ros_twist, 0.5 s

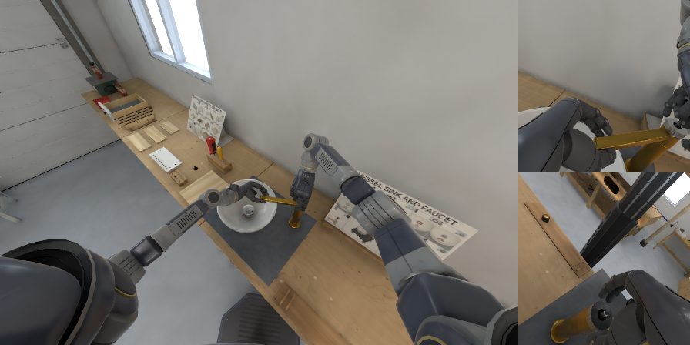R 501 -119 1071, 0 0 -100, -97 24 0, 55, tips 16 12 124, 24 81 125, 7 82 125, -10 40 66, -21 39 60. L 512 38 1046, -6 -81 -58, -100 8 0, 17, tips 15 -31 125, 24 -63 125, 6 -63 125, -10 -43 56, -22 -42 50. Base. Camera 112 11 1680, 65 8 -76, 13 -99 0

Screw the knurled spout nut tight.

right_twist: {linear: {x: 0.000, y: 0.000, z: 0.000}, angular: {x: 0.00, y: -0.01, z: -0.04}}
right_gripper: {position: 0.042}
right_thumb: {thumb_x: -0.001, thumb_y: 0.014, thumb_z: 0.000}
right_index: {index_x: 0.000, index_y: -0.016, index_z: 0.000}
right_middle: {middle_x: 0.000, middle_y: -0.014, middle_z: 0.000}
right_ring: {ring_x: 0.000, ring_y: 0.000, ring_z: 0.000}
right_little: {little_x: 0.000, little_y: 0.000, little_z: 0.000}
left_twist: {linear: {x: 0.000, y: -0.001, z: 0.000}, angular: {x: 0.00, y: 0.00, z: 0.00}}
left_gripper: {position: 0.003}
left_thumb: {thumb_x: 0.000, thumb_y: 0.000, thumb_z: 0.000}
left_index: {index_x: 0.000, index_y: 0.000, index_z: 0.000}
left_middle: {middle_x: 0.000, middle_y: 0.000, middle_z: 0.000}
left_ring: {ring_x: 0.000, ring_y: 0.000, ring_z: 0.000}
left_little: {little_x: 0.000, little_y: 0.000, little_z: 0.000}
cmd_vel: {linear: {x: 0.000, y: 0.000}, angular: {z: 0.000}}
